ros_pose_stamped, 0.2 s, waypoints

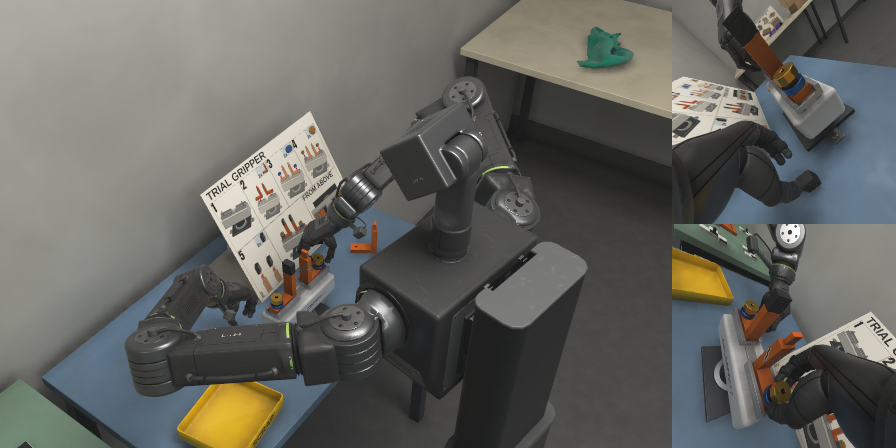R 436 -60 902, -2 -2 -100, 67 74 -2, 24, tips 13 21 104, 21 58 105, 5 59 105, -8 34 48, -18 34 43. L 480 138 826, 0 0 -100, -17 99 0, 28, tips 12 -19 104, 20 -60 105, 6 -59 105, -8 -34 55, -18 -33 49. Base. Camera -456 753 2035, 55 -53 -65, -70 -71 -1
right_pose: {position: {x: 0.4360, y: -0.0598, z: 0.9023}, orientation: {x: -0.362, y: -0.932, z: 0.010, w: 0.005}}
right_gripper: {position: 0.0243}
right_thumb: {thumb_x: 0.0135, thumb_y: 0.0213, thumb_z: 0.1042}
right_index: {index_x: 0.0206, index_y: 0.0576, index_z: 0.1052}
right_middle: {middle_x: 0.0049, middle_y: 0.0589, middle_z: 0.1047}
right_ring: {ring_x: -0.0076, ring_y: 0.0337, ring_z: 0.0482}
right_little: {little_x: -0.0185, little_y: 0.0342, little_z: 0.0430}
left_pose: {position: {x: 0.4798, y: 0.1376, z: 0.8259}, orientation: {x: -0.086, y: 0.996, z: -0.002, w: 0.001}}
left_gripper: {position: 0.0282}
left_thumb: {thumb_x: 0.0124, thumb_y: -0.0188, thumb_z: 0.1045}
left_index: {index_x: 0.0198, index_y: -0.0598, index_z: 0.1053}
left_middle: {middle_x: 0.0056, middle_y: -0.0594, middle_z: 0.1053}
left_ring: {ring_x: -0.0082, ring_y: -0.0339, ring_z: 0.0554}
left_little: {little_x: -0.0183, little_y: -0.0332, little_z: 0.0495}
base: {forward: 0.0000, left: 0.0000, turn_left: 0.000}

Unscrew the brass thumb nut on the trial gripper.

right_pose: {position: {x: 0.4377, y: -0.0603, z: 0.9039}, orientation: {x: -0.611, y: -0.791, z: 0.003, w: 0.001}}
right_gripper: {position: 0.0292}
right_thumb: {thumb_x: 0.0135, thumb_y: 0.0183, thumb_z: 0.1042}
right_index: {index_x: 0.0205, index_y: 0.0598, index_z: 0.1051}
right_middle: {middle_x: 0.0049, middle_y: 0.0619, middle_z: 0.1047}
right_ring: {ring_x: -0.0076, ring_y: 0.0337, ring_z: 0.0483}
right_little: {little_x: -0.0178, little_y: 0.0343, little_z: 0.0435}
left_pose: {position: {x: 0.4798, y: 0.1374, z: 0.8259}, orientation: {x: -0.086, y: 0.996, z: -0.003, w: 0.001}}
left_gripper: {position: 0.0281}
left_thumb: {thumb_x: 0.0125, thumb_y: -0.0188, thumb_z: 0.1045}
left_index: {index_x: 0.0198, index_y: -0.0599, index_z: 0.1053}
left_middle: {middle_x: 0.0056, middle_y: -0.0595, middle_z: 0.1053}
left_ring: {ring_x: -0.0082, ring_y: -0.0339, ring_z: 0.0555}
left_little: {little_x: -0.0183, little_y: -0.0333, little_z: 0.0489}
base: {forward: 0.0002, left: 0.0001, turn_left: 0.000}
